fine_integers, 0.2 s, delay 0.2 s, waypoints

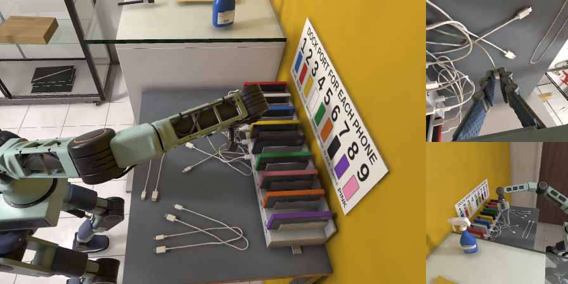R 573 109 90, -30 41 -86, -93 -33 16, 11. Base. Camera 503 -477 802, 9 61 -79, 99 -10 4
57267,10936,9014,-23262,17143,7487,1080,0,0,0

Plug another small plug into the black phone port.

59058,9064,9891,-18651,21865,8785,1,-55,-16,0
